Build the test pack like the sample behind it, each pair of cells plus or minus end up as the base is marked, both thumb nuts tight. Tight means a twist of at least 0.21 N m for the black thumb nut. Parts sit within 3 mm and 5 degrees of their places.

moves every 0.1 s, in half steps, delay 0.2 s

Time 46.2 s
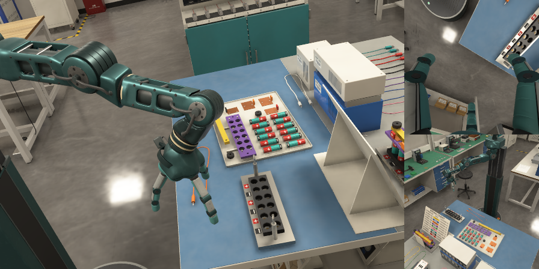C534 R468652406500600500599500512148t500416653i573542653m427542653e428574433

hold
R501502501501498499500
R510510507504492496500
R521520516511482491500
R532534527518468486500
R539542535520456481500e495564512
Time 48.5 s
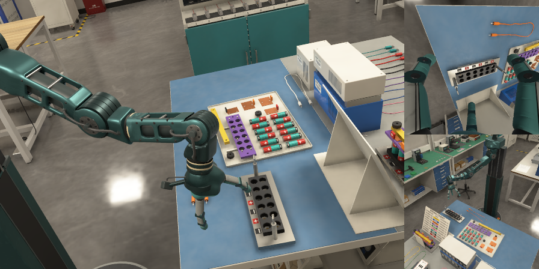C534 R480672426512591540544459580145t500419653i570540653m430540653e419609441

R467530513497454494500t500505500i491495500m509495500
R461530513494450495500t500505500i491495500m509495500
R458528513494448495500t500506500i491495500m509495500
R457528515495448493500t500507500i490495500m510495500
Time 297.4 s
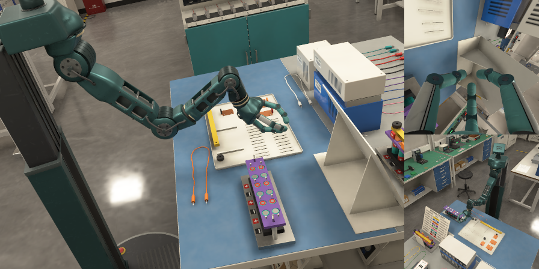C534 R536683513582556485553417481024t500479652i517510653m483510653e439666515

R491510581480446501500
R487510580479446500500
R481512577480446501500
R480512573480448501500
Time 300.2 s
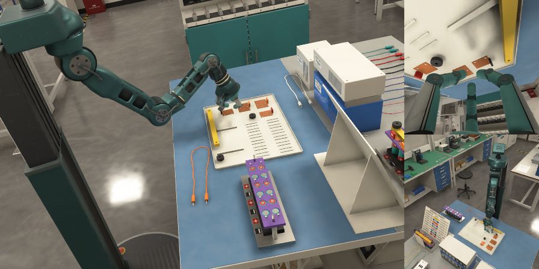C534 R494700587503588547433467567024t500479652i517510653m483510653e429668538

R469506523475446491500
R471506523475444488500
R477504522475444488500
R481502524477448487500
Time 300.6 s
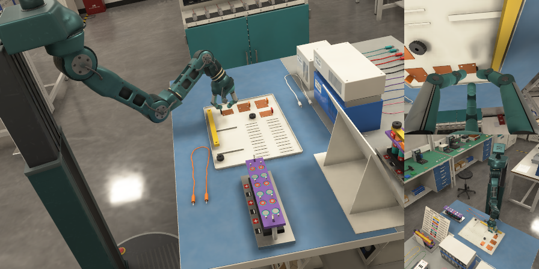C534 R486702592493596527408483535024t500479652i517510653m483510653e426667544

R486502525478452486500
R490502523481458488500
R494504519485466489500
R497508516491476492500
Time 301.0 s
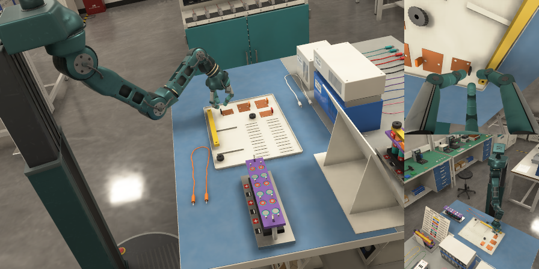C534 R483703596496600507400496501024t500479652i517510653m483510653e423667549

R496512510494486495500
R499508504497494497500
hold
hold
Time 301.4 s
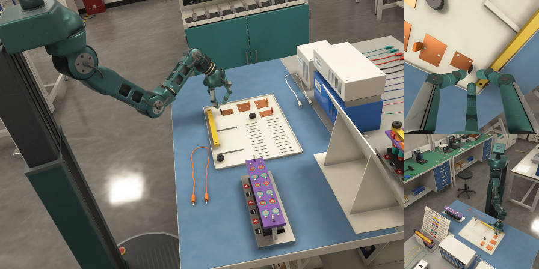C534 R482705599500600500401500485024t500479652i517510653m483510653e422667550

hold
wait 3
R500510500
R499522499
R500528497
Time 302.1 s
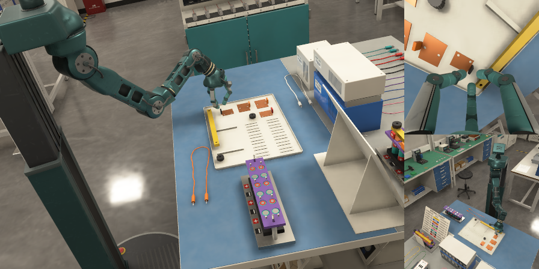C534 R482705599500600500401500485024t500479652i517510653m483510653e422667550

R500526497
R499526499501502501500
R500526500
R500518500
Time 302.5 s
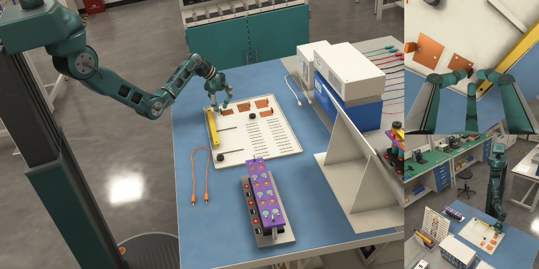C534 R482711598500600500401500485024t500479652i517510653m483510653e421668548

hold
hold
Rt500503500i497498500m503498500
Rt500505500i495497500m505497500
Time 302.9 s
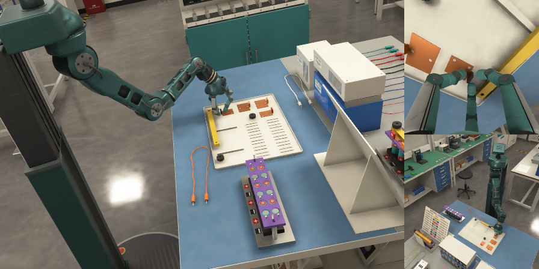C534 R482714598500600500401500486024t500479652i517510653m483510653e421668548

Rt500505500m505497500
Rt500505500i495497499m506497499
Rt500505500i495497499m506497499
Rt500505500i495497500m505497500
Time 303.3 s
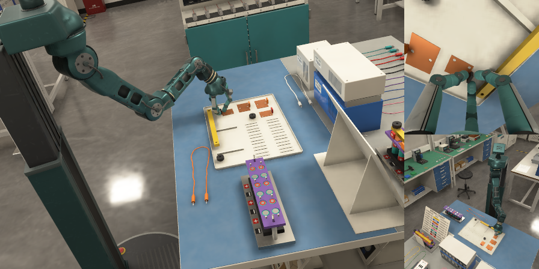C534 R482714598500600500401500486014t500484653i513507653m487507653e421668548

Rt500502499i498499499m503498499
Rt500507496i492495495m509495494
Rt500512493i487492491m514492490
Rt500514492i486492491m514492490
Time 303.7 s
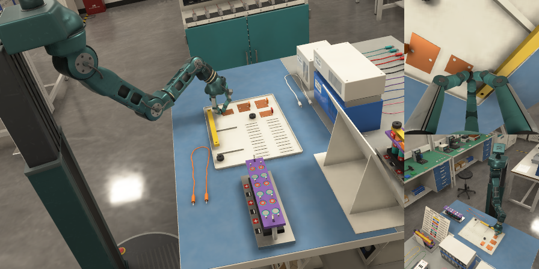C534 R482714598500600501401500486007t500486653i509505652m491505652e421668548

Rt500514492i489493492m512493492
Rt500513493i490494493m511493493
Rm510493493
Ri491493494m510493493
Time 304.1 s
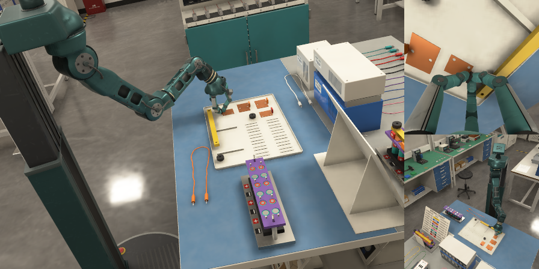C534 R482714598500600501401500486003t500487652i507504650m493504650e421668548

Rt500514493i491493494m510493494
R500498500i491493494m510493494
R500486500i491493494m509492494
R501470499i492493494m509492494
R504462493503510503500i492492494m509492494
R506462484507522507500i492492494m509492493
R512470475515538511500i492492494m509492493
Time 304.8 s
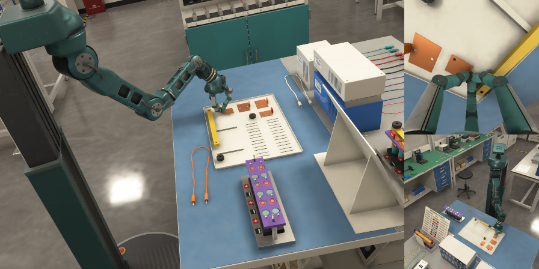C534 R482710598500600501401500486003t500486652i507504650m493504651e422668548

R516480471520548513500i492492494m508491493
R521486471523552513500i493492494m508491494
R524488473525554514500t500515492i493491494m508491494
R527488473525556512500i493491494m508491494
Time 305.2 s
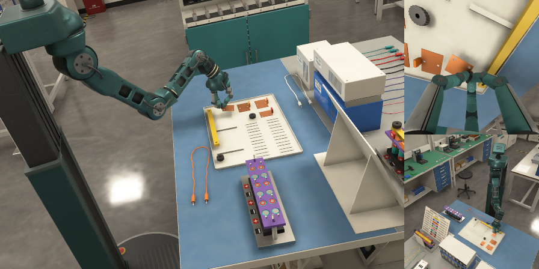C534 R484704594494599514401492515003t500486652i507504650m493504650e425667546

R531486474523556510500i493491494m507491494
R534484474525556509500i493491495m507491494
R538482475523556507500i494491495m507490494
R541482472523556507500i494491495m507490495
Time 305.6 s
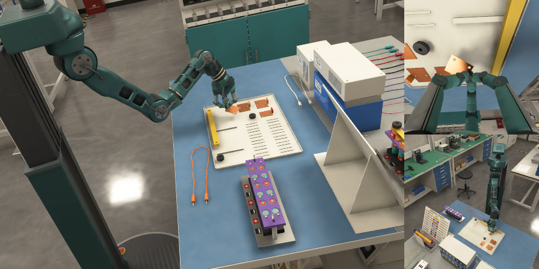C534 R491701589496594534416478550003t500486652i507504650m493504650e429667541

R544482469523556505500i494491495m507490495
R546482467523556505500i494491495m507490495
R548480465523556505500i494491495m506490494
R549480461523556502500i494490495m506490494
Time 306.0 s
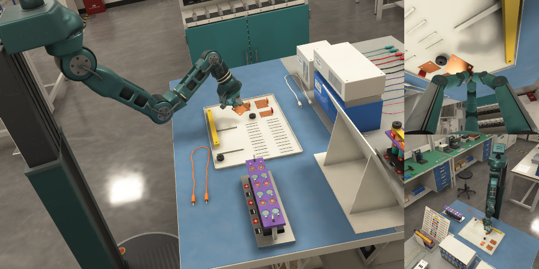C534 R500697583509587549443464574003t500487652i507504650m493504651e432667537

R549480458521556500500i495490495m506490494
R550480454523556502500i495490495m506490495
R550478451521556500500t500516491i495490495m506490495
R550480445521554500500i495490495m505490495
